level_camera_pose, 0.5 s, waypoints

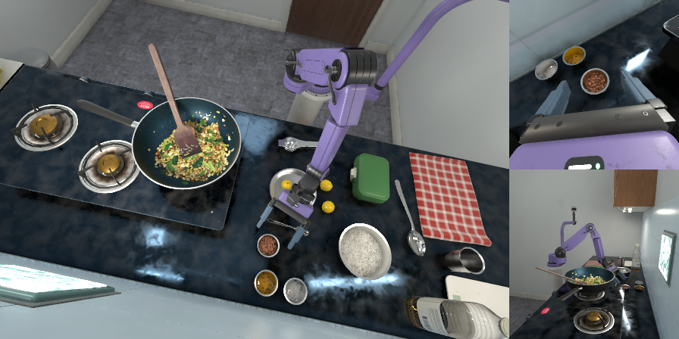R 125 679 112, -45 57 -68, -83 1 56, 94. Camera 754, 8 91 42, 100 -9 0
R531670278455557432417501556094

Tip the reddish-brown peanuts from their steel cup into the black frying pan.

R527681270
